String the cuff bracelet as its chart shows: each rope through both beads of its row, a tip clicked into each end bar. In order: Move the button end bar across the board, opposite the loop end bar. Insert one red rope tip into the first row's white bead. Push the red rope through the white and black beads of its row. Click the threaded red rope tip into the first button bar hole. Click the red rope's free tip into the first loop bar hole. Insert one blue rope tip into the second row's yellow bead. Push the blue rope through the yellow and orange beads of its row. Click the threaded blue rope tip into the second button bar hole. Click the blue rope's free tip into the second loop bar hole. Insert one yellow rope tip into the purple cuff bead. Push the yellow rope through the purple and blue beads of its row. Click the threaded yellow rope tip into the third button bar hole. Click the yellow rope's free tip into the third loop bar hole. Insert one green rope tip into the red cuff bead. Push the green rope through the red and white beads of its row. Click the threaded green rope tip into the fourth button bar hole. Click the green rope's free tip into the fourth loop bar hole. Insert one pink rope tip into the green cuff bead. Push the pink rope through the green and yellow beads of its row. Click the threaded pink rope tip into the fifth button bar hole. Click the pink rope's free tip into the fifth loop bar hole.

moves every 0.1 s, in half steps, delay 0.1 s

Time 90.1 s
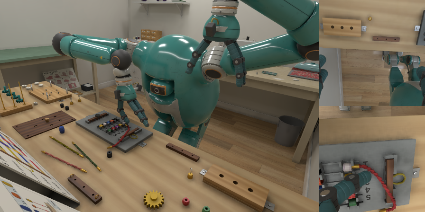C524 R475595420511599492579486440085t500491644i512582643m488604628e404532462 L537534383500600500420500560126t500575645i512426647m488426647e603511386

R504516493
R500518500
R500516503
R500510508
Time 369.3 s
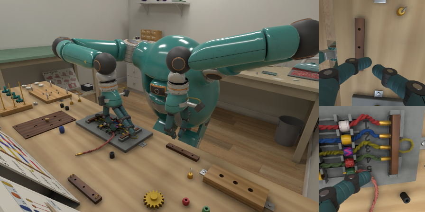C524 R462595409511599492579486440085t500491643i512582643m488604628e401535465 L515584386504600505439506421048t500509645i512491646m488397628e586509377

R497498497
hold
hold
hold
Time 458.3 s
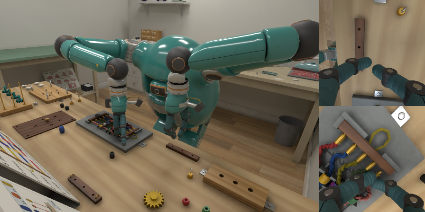C524 R467600408501600491519491402040t500498641i512604628m488506644e407533458 L515584386504600505439506421048t500509645i512491646m488397628e586510377

R504500496
R504500496t500501499m500494498
R504500496t500503497m500491497
R504500496t500505495m500488496
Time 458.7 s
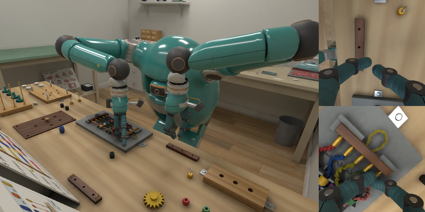C524 R468600408500600491519491402041t500497642i512604628m488506644e408533457 L515584386504600505439506421048t500509645i512491646m488397628e586510377

R506500495t500507494m500486495
R506500495t500510493m500485494
R507500496t500515491m500486493
R507500496
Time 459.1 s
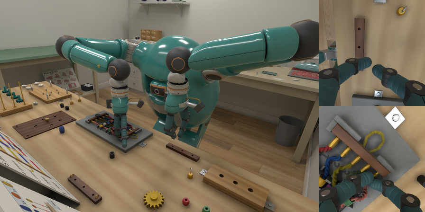C524 R468600407500600491519491402042t500493642i512604628m488502644e409533457 L515584386504600505439506421048t500509645i512491646m488397628e586510377

R509500495
R509500495
R510500496
R511500495
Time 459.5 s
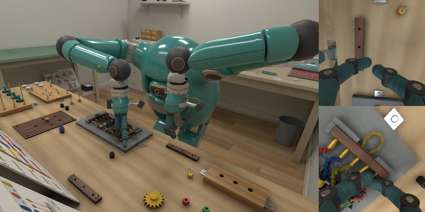C524 R469600406500600492518492402042t500494642i512604628m488502644e410533456 L515584386504600505439506421048t500509645i512491646m488397628e586510377

Rt500506499m500501499
R511498495t500511496m500502498
Rt500517492m500502497
R509500495t500520488m500501496
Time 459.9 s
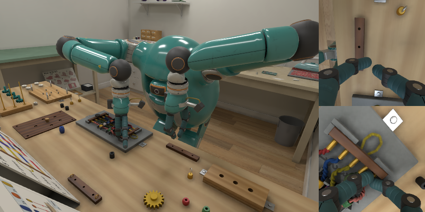C524 R469600406500600492518492402042t500495643i512604628m488504644e410533456 L515584386504600505439506421048t500509645i512491646m488397628e586510377

Rt500519488m500497496
Rm500492496
hold
R507500493
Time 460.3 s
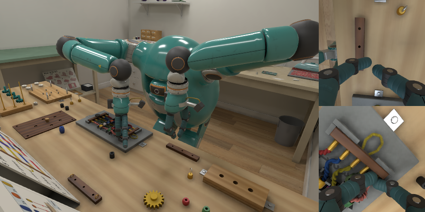C524 R469600407500600492518492402040t500499641i512604628m488507643e410533456 L515584386504600505439506421048t500509645i512491646m488397628e586510377

R504498499
R498498504
R498498504
Rt500498500m500489500
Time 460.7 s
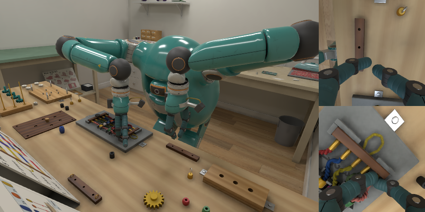C524 R469600407500600491519491402039t500500641i512604628m488509643e409533457 L515584386504600505439506421048t500509645i512491646m488397628e586510377

Rt500497497m500490501
Rt500494498m500490501
Rm500487497
Rt500504495m500485493
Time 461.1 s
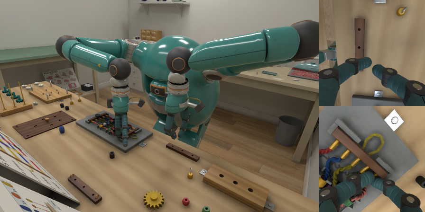C524 R469599407500600491519491402042t500494640i512604628m488503646e409533457 L515584386504600505439506421048t500509645i512491646m488397628e586510377

Rt500511493m500489493
Rt500509498m500496495
Rt500503502m500501497
Rt500496506m500507501
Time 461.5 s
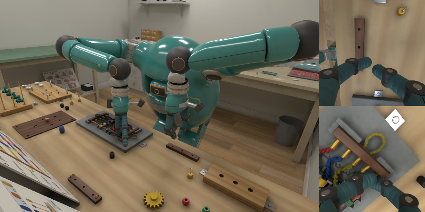C524 R469600407500600491519491402037t500499638i512604628m488503644e409533457 L515584386504600505439506421048t500509645i512491646m488397628e586510377

Rt500495505m500506502
Rt500496503
Rt500497501
Rt500498497m500503501
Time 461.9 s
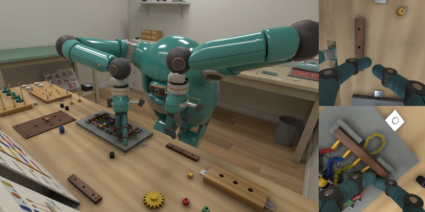C524 R469599407500600491519491402042t500497641i512604628m488508646e409533457 L515584386504600505439506421048t500509645i512491646m488397628e586510377

Rt500496498m500504502
Rt500498499m500504502
Rt500499503m500504502
Rt500499504m500504502
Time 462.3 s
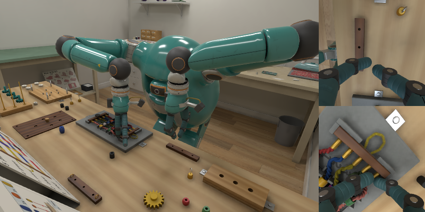C524 R469599407500600491519491402046t500494640i512604628m488510647e409533457 L515584386504600505439506421048t500509645i512491646m488397628e586510377

Rt500499504m500504502
Rt500500503
Rt500501502m500504501
Rt500501501
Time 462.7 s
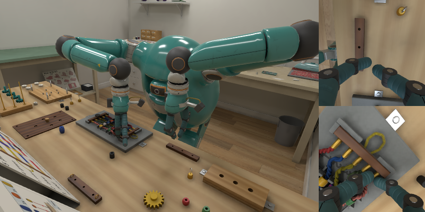C524 R469599407500600491519491402044t500495644i512604628m488510647e409533457 L515584386504600505439506421048t500509645i512491646m488397628e586510377

R500502500t500500499m500503500
R499500501t500499498m500503500
R496498504t500498497m500503500
R493496504t500496500m500501500
R493490504t500496503m500498500e494486508
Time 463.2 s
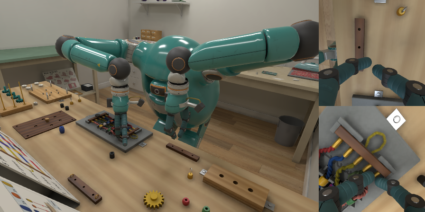C524 R468599408500600491519491402046t500494642i512604628m488512647e408533458 L515584386504600505439506421048t500509645i512491646m488397628e586510377

R496484504
R497474503
R499464501t500500501
R500464500
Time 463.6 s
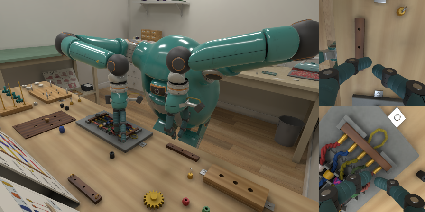C524 R467595409500600491519491402049t500491645i512604628m488510647e407529459 L515584386504600505439506421048t500509645i512491646m488397628e586510377

R499480499
R500496500
hold
hold
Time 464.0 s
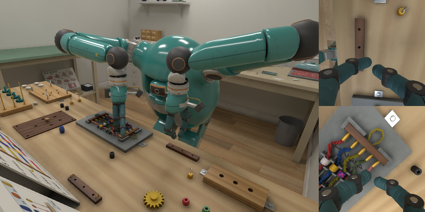C524 R467591409501600491519491402049t500491645i512604628m488510647e407528459 L515584386504600505439506421048t500509645i512491646m488397628e586510377

R494460505
R485420514
R478406521
R474418528500496500500e483458538
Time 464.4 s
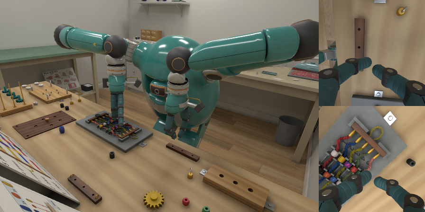C524 R464577411500600491519491402049t500491645i512604628m488510647e406521464 L515584386504600505439506421048t500509645i512491646m488397628e586510377

R459444541500482500500e469470554
R445472555501468499500
R436492566501464499500
R431500570500462500500
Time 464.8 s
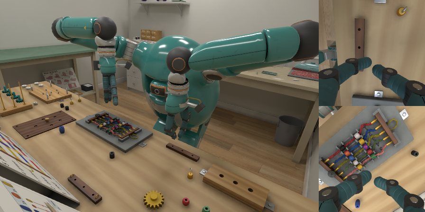C524 R453569423503600491538490408049t500491645i512604628m488510647e396519478 L515584386504600505439506421048t500509645i512491646m488397628e586510377

R431502570500462500500
R431500570501462499500
R431500570501462499500e469510604
R430502569501462499500e478506605
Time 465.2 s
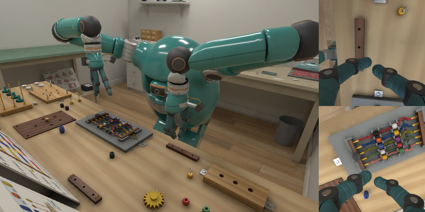C524 R438570438506599492562489422049t500491645i512604628m488510647e387522500 L515584386504600505439506421048t500509645i512491646m488397628e586510377

R431500567500462500500
R437500565500464500500
R461500540500476500500
hold
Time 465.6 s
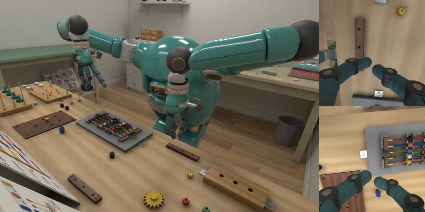C524 R426570451509599492579488440049t500491645i512604628m488510647e386524520 L515584386504600505439506421048t500509645i512491646m488397628e586510377

R500500500
hold
Rt500487501i500471517m500516500 Lt500513501i500484501m500529518
Rt500471500i500436520m500526500 Lt500529500i500474500m500562520
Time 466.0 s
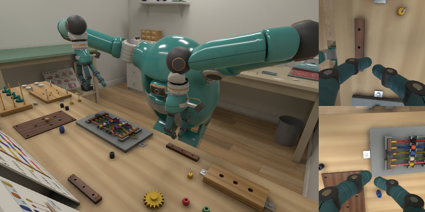C524 R426570451509599493579489440050t500488646i512598633m488513647e386524520 L515584386504600505439506421050t500512646i512489647m488402632e586510377

Rt500465500i500450514m500529500 Lt500533500i500471501m500550515
Rt500466499i500481502m500532499 Lt500533500i500467500m500521503
Rt500470499i500509498m500530499 Lt500530499i500468499m500493498
Rt500471499i500520499m500530499 Lt500529499i500469499m500481499
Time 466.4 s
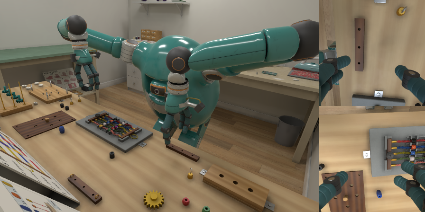C524 R426570451509599493579489440089t500447646i512555647m488551647e386524520 L515584386504600505439506421088t500552646i512450648m488445647e586510377

Rt500477499i500519499m500523499 Lt500523499i500476499m500481499
Rt500487499
Ri500505500m500506500
Lt500501500
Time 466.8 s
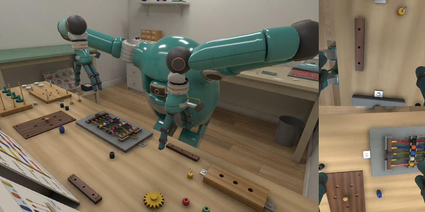C524 R426570451509599493579489440126t500425645i512574646m488574646e386524520 L515584386504600505439506421126t500575645i512426647m488426646e586510377

hold
hold
hold
hold
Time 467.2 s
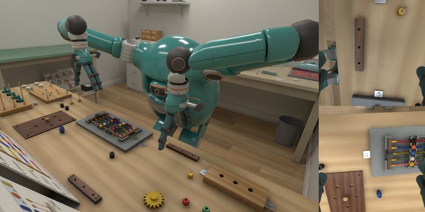C524 R426570451509599493579489440126t500424645i512574647m488574647e386524520 L515584386504600505439506421126t500575645i512426647m488426646e586510377

hold
hold
hold
hold
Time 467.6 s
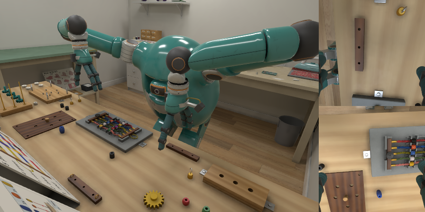C524 R426570451509599493579489440126t500424645i512574647m488574647e386524520 L515584386504600505439506421126t500575645i512426647m488426646e586510377

done
